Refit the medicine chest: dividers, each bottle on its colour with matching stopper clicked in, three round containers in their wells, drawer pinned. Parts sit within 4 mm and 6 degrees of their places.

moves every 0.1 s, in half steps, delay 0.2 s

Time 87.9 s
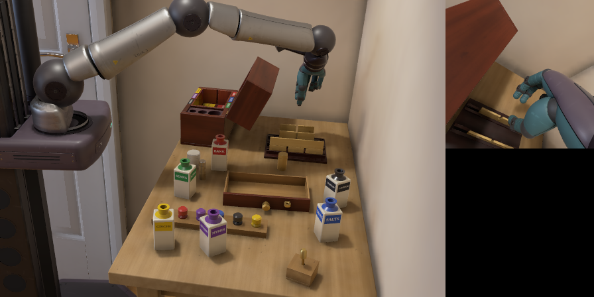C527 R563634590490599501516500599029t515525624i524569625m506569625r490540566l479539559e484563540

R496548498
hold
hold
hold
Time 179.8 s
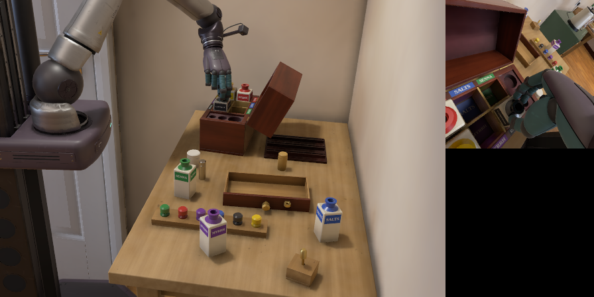C527 R504628593502600499524499403028t515525624i523568626m506569625r490540564l479539559e446530562

Rr500500502
Rt500496500i500504500m501504500
R498480497t500490500i500510500m501510500
R498460494
R498448468
R496452434
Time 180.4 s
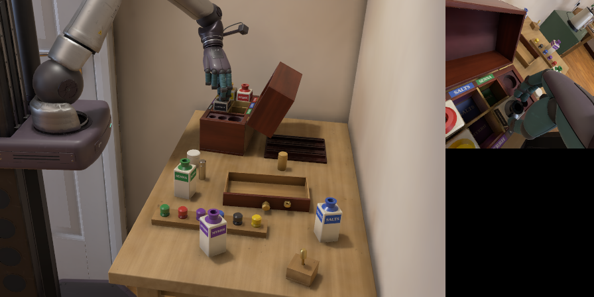C527 R504625593502600499524499403044t515518624i523577626m507577625r490540566l479539559e445529561

R496468401
R496484382
R496498375
R494506371501498502500
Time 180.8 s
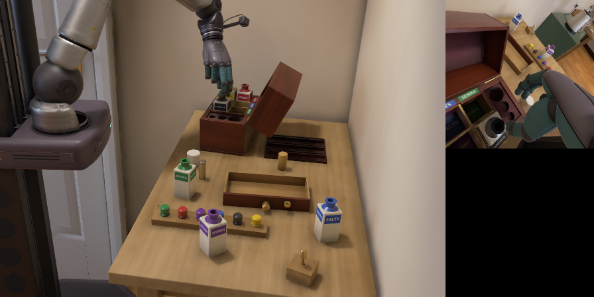C527 R504619576502600499524499403048t515515624i523578626m507579625r490540566l479539559e439523553

R496512370
R496514370
R496514370
R494512371
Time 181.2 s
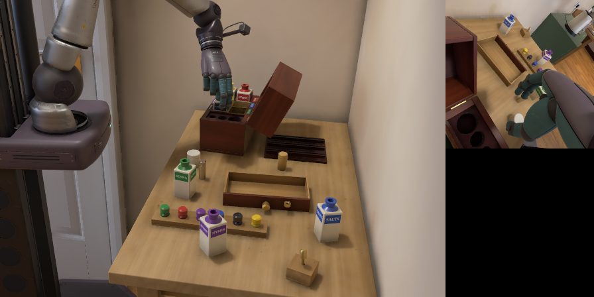C527 R503621556501600500525500403048t515515624i523578626m507579625r490540566l479539559e433518544

R494512371
R494510371
R494510371498498501500
R495508368
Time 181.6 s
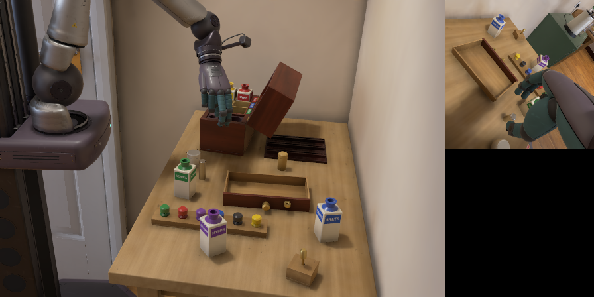C527 R503624534501600500525500403048t515515624i523578626m507579625r490540566l479539559e428516537

R495506368
R493506369500500500500
R494504371
R494502371
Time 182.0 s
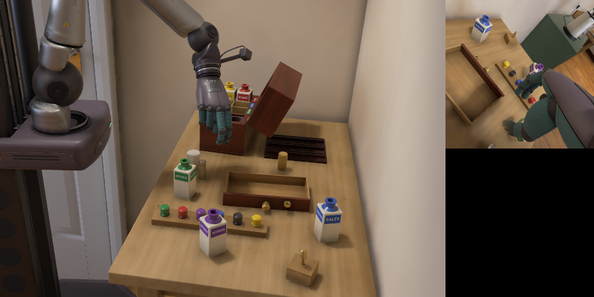C527 R502625509500600500526500404048t515515624i523578626m507579625r490540566l479539559e426515533

R494502371500500500500
R493504369
R493504369
R494506371e526508467
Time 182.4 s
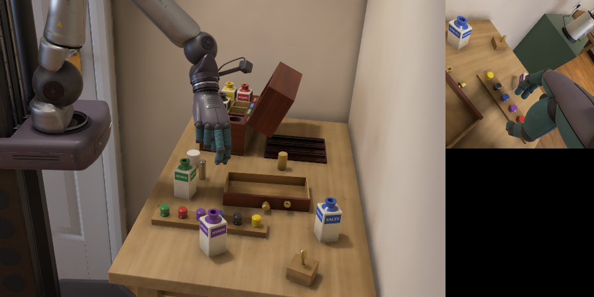C527 R501626489500600500526500404048t515515624i523578626m507579625r490540566l479539559e427515529

R493514374
R493520377
R494530397500498500500
R495536425
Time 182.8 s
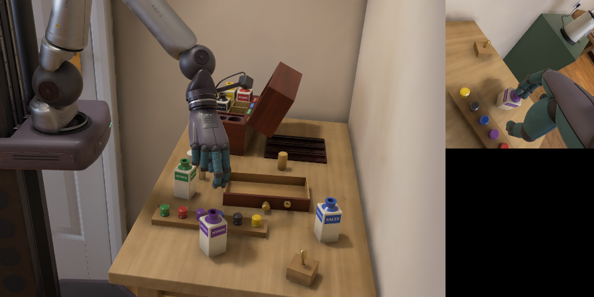C527 R501628467500600500526500404048t515515624i523578626m507579625r490540566l479539559e433517523

R497530457
hold
hold
hold
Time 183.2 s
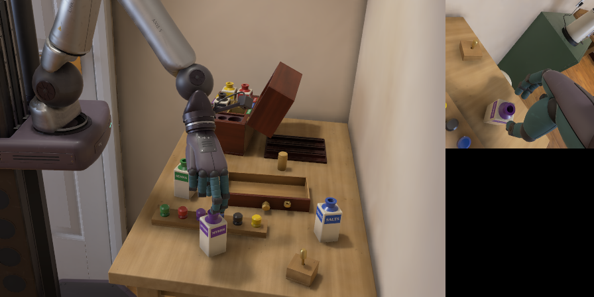C527 R500633457500600501527501404048t515515624i523578626m507579625r490540566l479539559e439519519

hold
R501514502t500505500i500495500m500496500
R501530502
R499540503t500505500i500495500m500496500
R498538501t500504500i500495500m500496500
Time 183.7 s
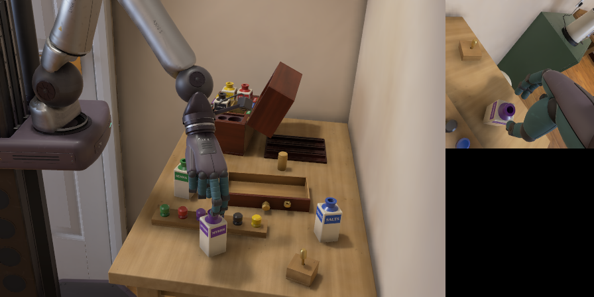C527 R500635457500600500527500404044t515517624i523576626m507577625r490540566l479539559e441520520

R498526501t500504500i500495500m500496500
Ri500494500m500496500
Rt500504500i500494500m500496500
Rt500504500i500494500m500496501
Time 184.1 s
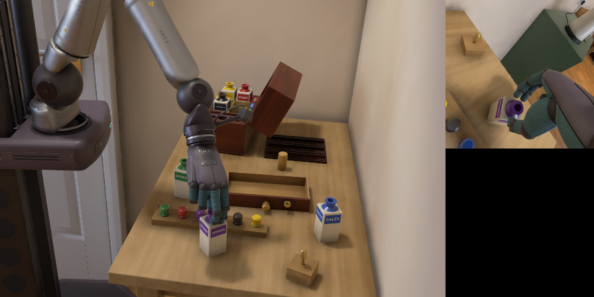C527 R501641457500600500527500404033t515522624i523570626m507572625r490540566l479539559e446522520

Rt500504500i500494500m500496501
Rt500504500i500494500m500495500
Rt500504500i500494500m500494500
Rt500504500i500494500m500494500
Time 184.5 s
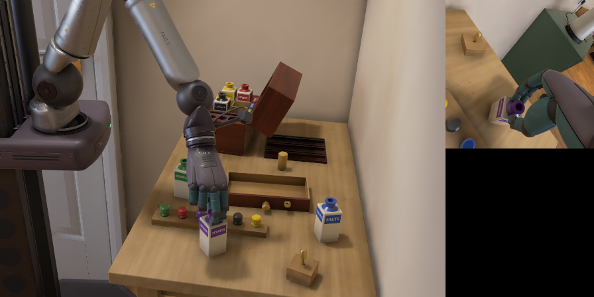C527 R501641457500600500527500404023t515527624i523563626m507567626r490540566l479539559e446522520

Rt500504500i500499499m500495500
Rt500499500
Rt501507498i499495498m499497498r500500499
Rt502514496i499491498m499494497r500500497l500500498
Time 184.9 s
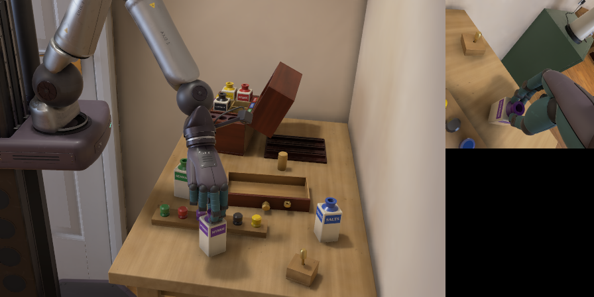C527 R501641457500600500527500404017t515529625i524559626m507561626r490540566l479539559e446522520

Rt502515496l501500497
R497498499r500500497
R497488499t501513496m500494497r500500497l501501497
R497478499
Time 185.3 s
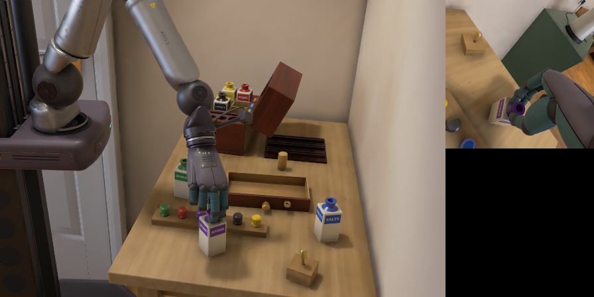C527 R501641457500600500527500404014t515530624i524557626m506561625r490540563l479539557e446522520

R498472501t501514496i498492497r500500497l500500498
R498472501r500501497l500500498
R498478501t501515496m500493497l500500498
Rt502517495i498491497m500492497r500501498l500501498
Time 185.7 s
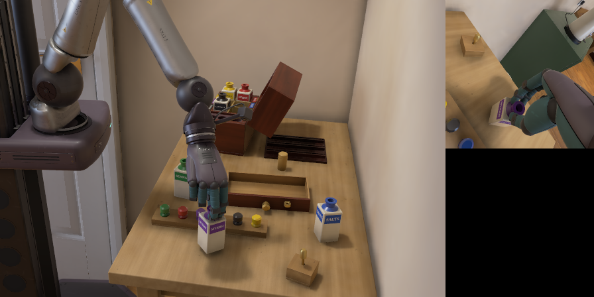C527 R500638457500600500527500404014t515530624i524557626m506561625r490540560l479540554e442521520

Rt502519494i498490496m499491496r500501498l500501498
hold
Rt502518494r500501499l500501499
Ri498491497r499501499
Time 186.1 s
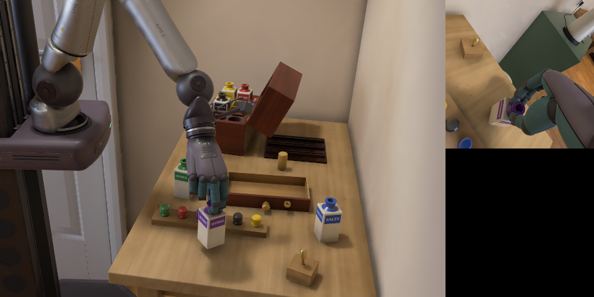C527 R500636458500600500527500404013t515530624i524557625m506561625r490541557l478541552e441520520

R500486507
R501466521499498498500
R504448547499494498500
R507442581500490500500
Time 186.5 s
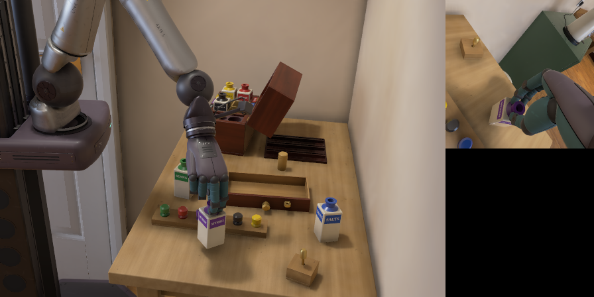C527 R501635458500600500527500404013t515531624i524557626m506561625r490542556l478542551e439519521

R510446610500488500500
R513454625500486500500
R514462631500486500500
R513468632500484500500
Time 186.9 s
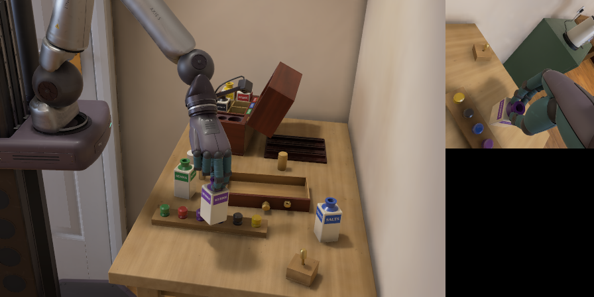C527 R503625475501600500534500406013t515531624i524557626m506561625r490542556l478542551e429515526

R513472632501484502500
R513476632501484502500
R514478633502484499500
R514478633502484499500
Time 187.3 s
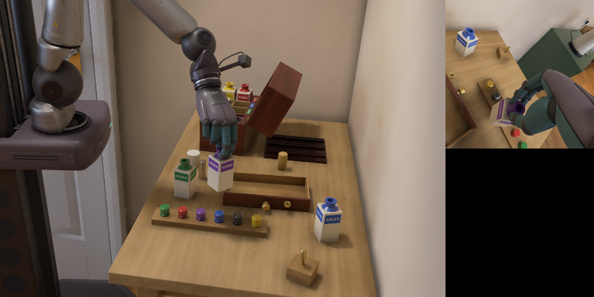C527 R505620496500600499541499409013t515531624i524557626m506561625r490542556l478542551e422514530

R512474635502484499500
R511472633502484499500
R508470632502482499500i498490496r500501500
R507468631501482502500
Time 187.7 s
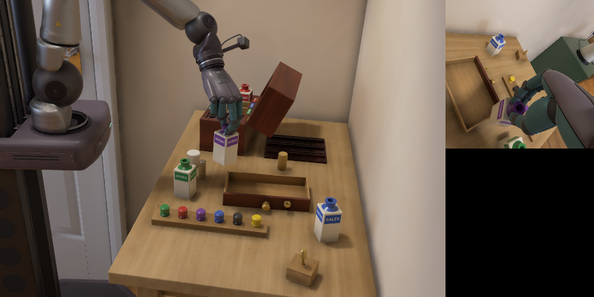C527 R508616519501600500550499413013t515531624i524557626m506561625r490542556l478542551e420513532

R506466629501480502500
R504462630500480500500
R502458629502478499500
R499454629502478499500
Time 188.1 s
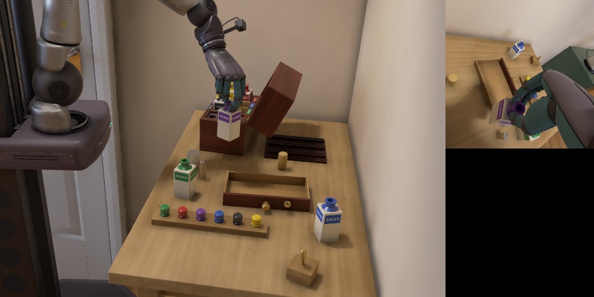C527 R510611542500600500559500419013t515530624i524557625m506561625r490543556l478542551e421514534

R497450625502478499500
R496446624502476499500e517504513
R493444623502476499500e519506514
R492444621502474499500
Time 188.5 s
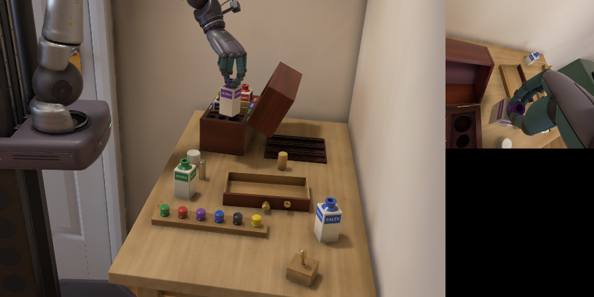C527 R510603565501600500569499428013t515530624i524557625m506561625r490543556l478542551e423514537

R489456625500474500500
R489474628500472500500
R490508618500474500500
R489548599502478499500
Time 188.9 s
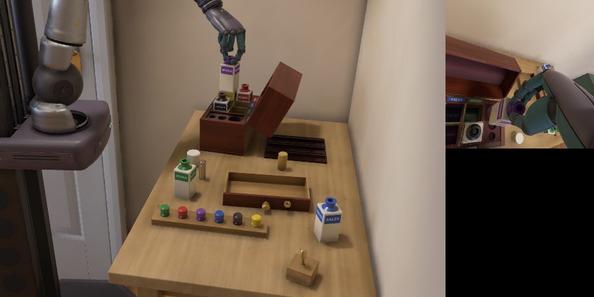C527 R509595587501600501580499439013t515530624i524557625m506561625r490543556l478542551e427516542

R492574569502484499500
R494580542502490499500
R496572519
R496564505
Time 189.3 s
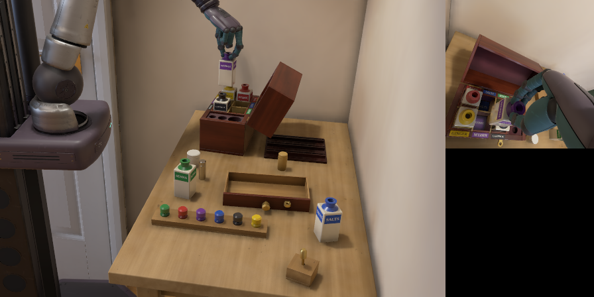C527 R508603604501600501587499450013t515530624i524557625m506561625r490543556l478542551e433519549

R497548499
R499526498
hold
hold
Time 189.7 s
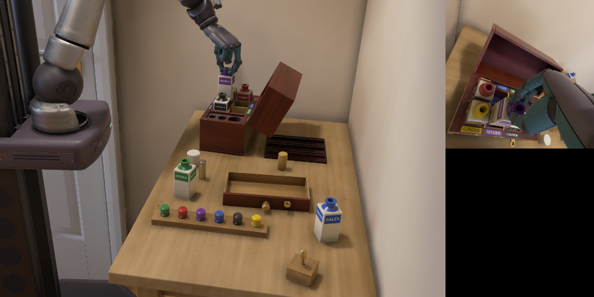C527 R508614606501600501587499451013t515530624i524557625m506561625r490543556l478542551e436521552

hold
hold
hold
R498500497
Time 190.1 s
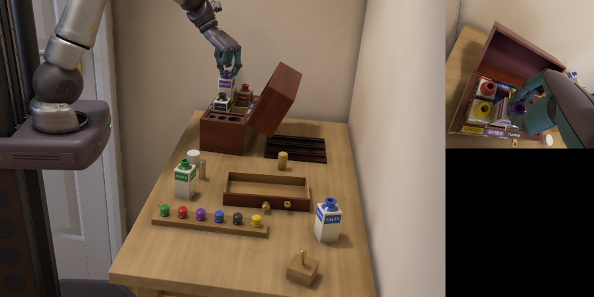C527 R508615606501600501587499451013t515530624i524557625m506561625r490543556l478542551e436521552

R497504495t502518494i497489496m501492497
R496508493
R495510496
R496510498
R496510498
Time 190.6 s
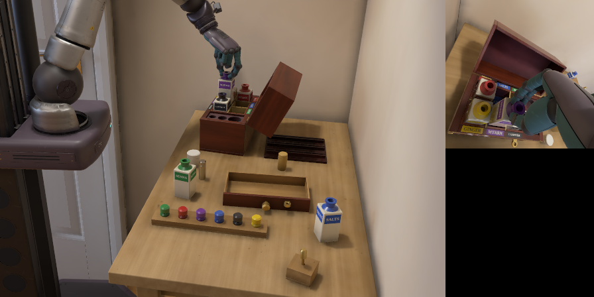C527 R508616605501600501587499451013t515530624i523557626m507561625r490543556l478542551e437521552

R498510497
R498512497
R498512497
R499512498
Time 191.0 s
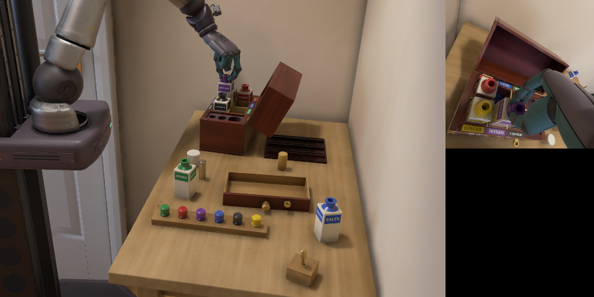C527 R507618605501600501587499451013t515530624i523557626m507561625r490543556l478542551e437522553

R499510498
R499510498
R497510499
R496510498
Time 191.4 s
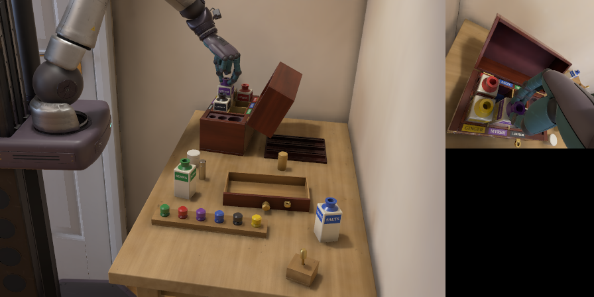C527 R508621605501600501587499451013t515530624i523557626m507561625r490543556l478542551e438523554

R498510497
R498510497502500499500
R499512498
R499512498
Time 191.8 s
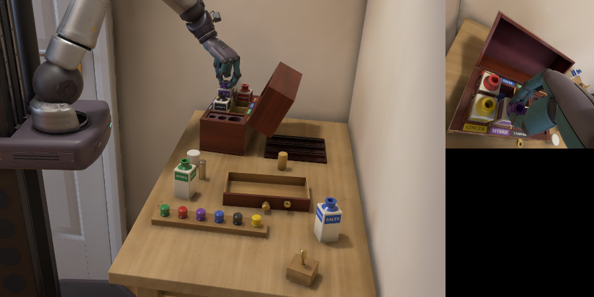C527 R507623605501600501587499451013t514530624i523557626m507561625r490543556l478542551e439523555

R499512498
R498510497
R498510497
R498510497
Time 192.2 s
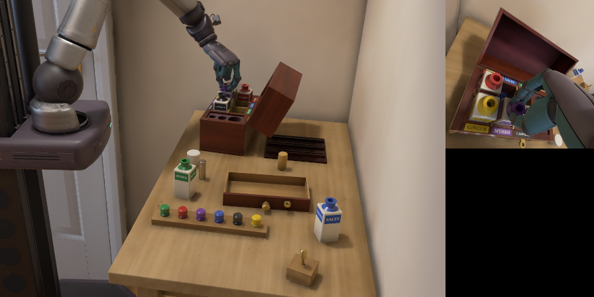C527 R508625605502600502587499451013t514530624i523557626m507561625r490543556l478542551e439524555

R499510498
R499510498
R497508499
hold
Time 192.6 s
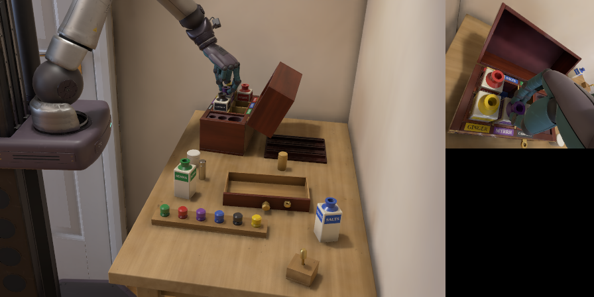C527 R508628605502600502587499451013t514530624i523557626m507561625r490543556l478542551e440524556

hold
R498498497
hold
Rt503519494i498490496
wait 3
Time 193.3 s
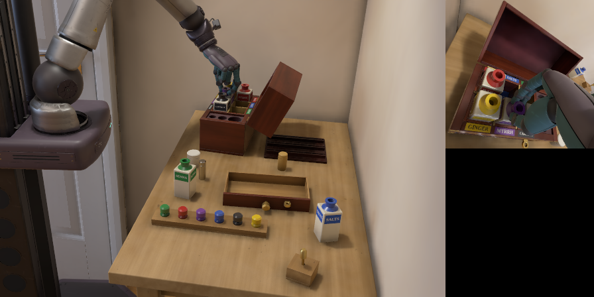C527 R508628605502600502587499451013t515530624i523557626m507561625r490543556l478542551e440524556

Rt502510497i499495498m499496498
Rt499500500i500499500m500499500
Rt500498500i500502500m500502500
Rt500496500i500504500m501504500
Rt500494500i500511500m500508500r500499502l500499501
Ri500511500r500498504l500499503
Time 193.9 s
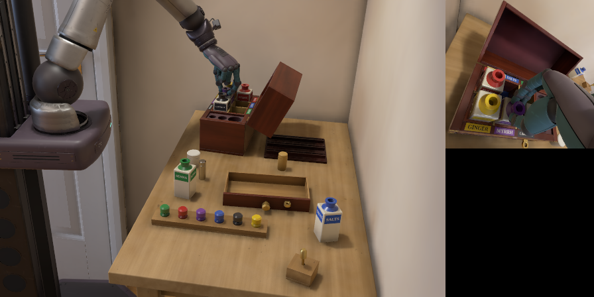C527 R508628605502600502587499451017t515528624i524559626m507562626r490543556l478542551e440524556

Rt500499500i500507500m499503500r500499503
Ri500501500r500499506l501498506
Rl501500503
Rr500499505l500501503
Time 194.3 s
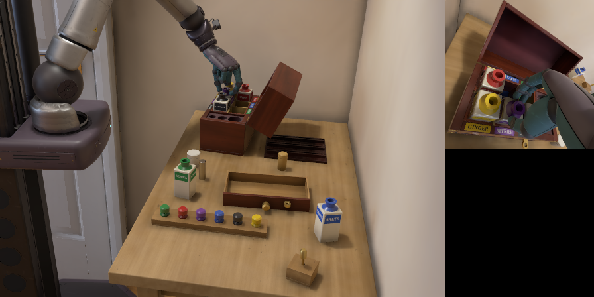C527 R508628605502600502587499451030t515524624i524569626m507569626r490541560l478540554e440524556

Rr500500502l500500502
Rr500500502l500500502
Rr500500501
Rl501500501
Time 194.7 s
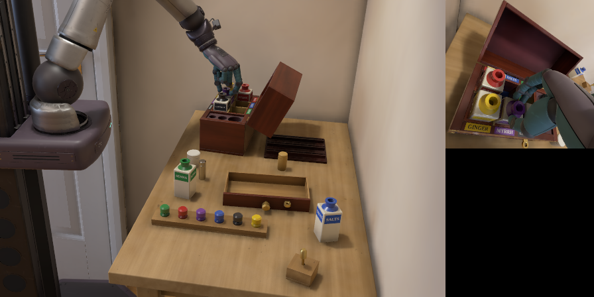C527 R508628605502600502587499451028t515525624i524568626m507568626r490541566l478540559e440524556

R499494498t500495500i500506500m500506500
R498476497t500490500i500511500m500510500
R499456491l500499500
R502444463
R508446431
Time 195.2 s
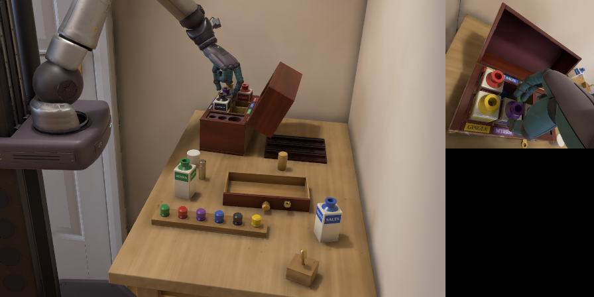C527 R508625605502600502587499451045t515517624i524577626m507577626r490540566l479540559e439523555

R511458398
R512474381498502501500
R514488373
R516496372
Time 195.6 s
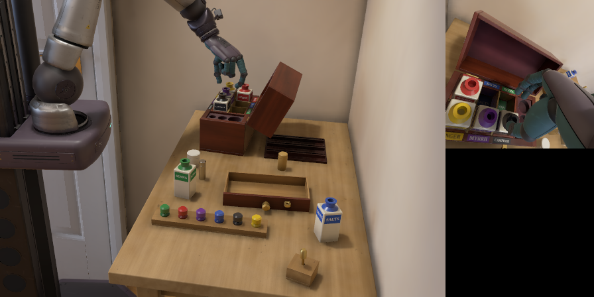C527 R510617590502600502587499451049t515515624i524579626m507578626r490540566l478539559e432518546

R517500371500502500500
R522502370500504500500
R528504373
R534506374
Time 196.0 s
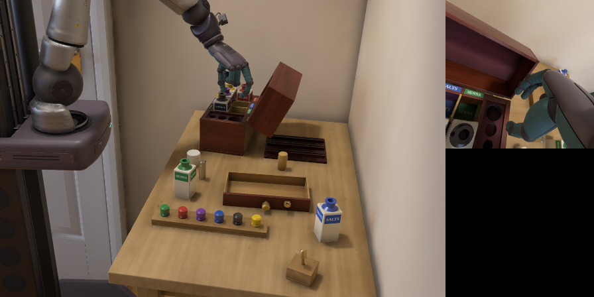C527 R513617568501600501586499450049t515515624i524579626m507578626r490540566l478539559e426515538

R538506377500502500500
R542506376
R549506379500504500500
R553508381
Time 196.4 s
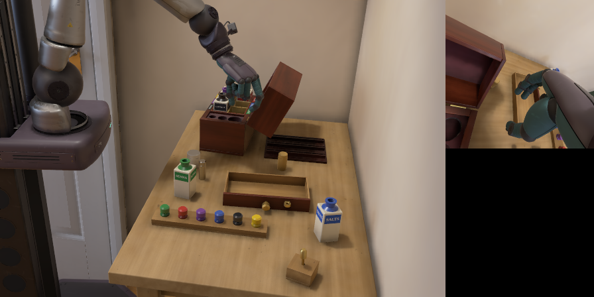C527 R519619547501600501586500449049t515515624i524579626m507578626r490540566l478539559e426515534

R555510382
R556510384497504499500
R559510384
R563508387e555522460
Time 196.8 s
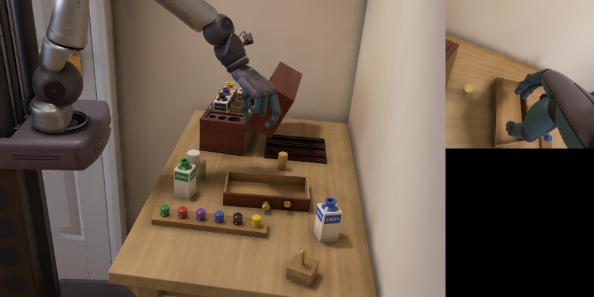C527 R529620526501600501585500447049t515515624i524579626m507578626r490540566l478539559e433516530

R564510388500502500500
R564510388500504500500
R565512390
R568514391
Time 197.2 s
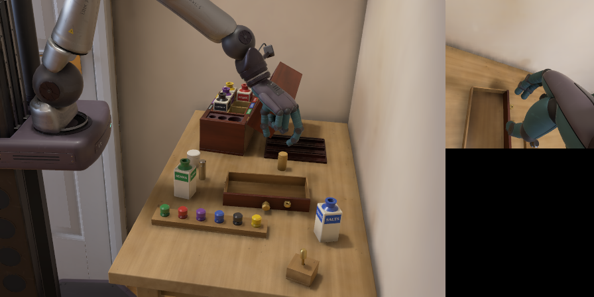C527 R541622507500600500584500446049t515515624i524579626m507578626r490540566l478539559e443521523

R568516391499502498500
R566520392499504498500
R566524394
R562530399500504500500
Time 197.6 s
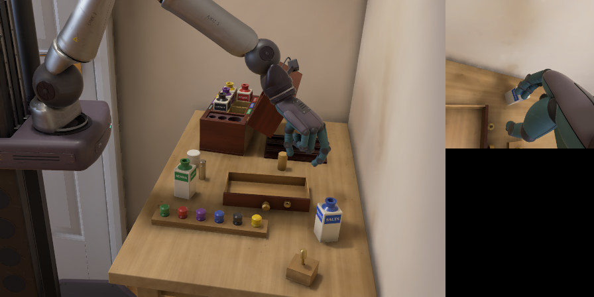C527 R553625487500600500583500444049t515515624i524579626m507578626r490540566l478539559e453528513

R549536417
R533538441
R518528469
hold
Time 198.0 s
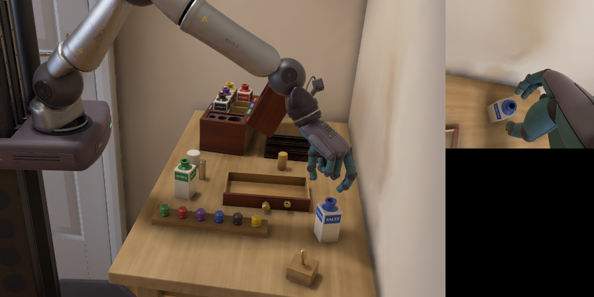C527 R562631472499600500582501443049t515515624i524579626m507578626r490540566l478539559e462538504

hold
hold
hold
hold
R497514502t500505500i500495499m500494499
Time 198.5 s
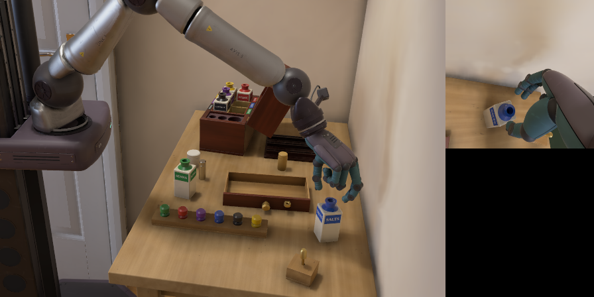C527 R563633471500600500582500443049t515515624i524579626m507578626r490540566l478539559e463539503

R497530502
R497540502t500505500i500495500m500495500
R498538501t500504500i500496500m500496500
R497526499t500504500i500496500m500496500
Rt500504500i500495500m500495500
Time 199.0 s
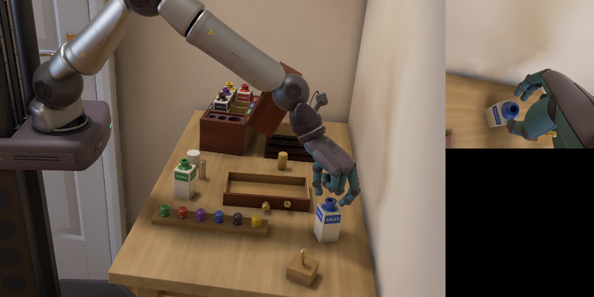C527 R563638471500600500582500443038t515520624i524574625m507573625r490540566l478539559e465541503

R498502501t500504500i500496500m500496500
Rt500504500i500496500m500496500
Rt500504500i500495500m500495500
Rt500504500
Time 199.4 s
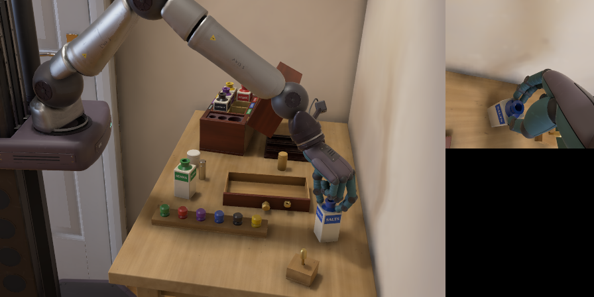C527 R563641471500600500582500443028t515524624i524568625m506567625r490540566l478539559e466542503

Rt500504500i500496500m500495500
Rt500504500i500495500m500495500
Rt500504500m500495500
Rt500499500i500495500m500501500
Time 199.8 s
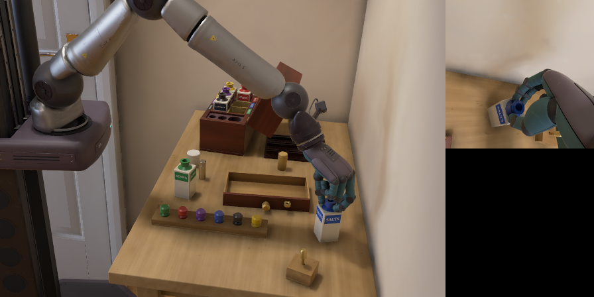C527 R563641471500600500582500443019t515528624i524563625m507562625r490540566l478539559e466542504

Rt500504499i500499500m500498499
Rt501511497i499496499m499495498r500500498l501500499
Rt502518495i499494498m499491497r500500497l501500497
R498496501t501514496i499494498m499493497
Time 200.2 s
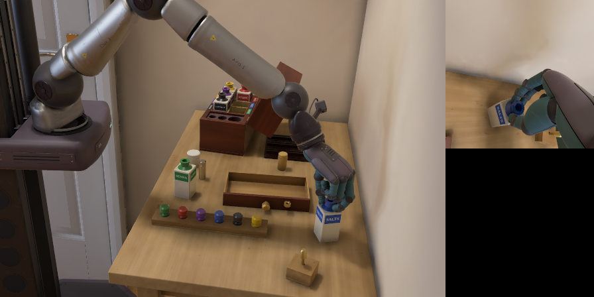C527 R563641471500600500582500443017t515529625i524561626m507561625r490540566l478539559e466542504

R498488501t501514496m500493497r500500497l501500497e496496493
R498480501r500500497e491494494
R497470499l501501498e489490493
R497470499r500500497l500500498
